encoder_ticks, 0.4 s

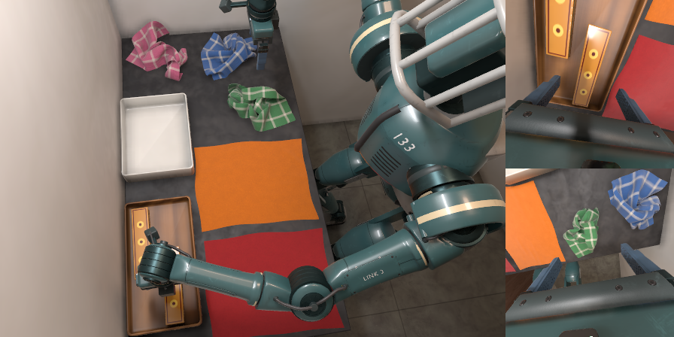R joints -10 115 17 123 114 -82 38, 339 -340 246, 0 0 -100, 0 -100 0, 110. L joints 70 16 -52 46 -126 98 -68, 623 208 91, 0 1 -100, -100 -1 0, 104. Torso joints 322. Camera 511 372 1063, -12 -40 -91, -99 15 6
1938,3355,2245,3452,3346,1115,2475,110,2850,2230,1454,2574,610,3168,1272,104,322

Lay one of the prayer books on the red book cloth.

1938,3355,2245,3452,3346,1115,2475,110,2838,2216,1444,2539,606,3133,1261,72,322
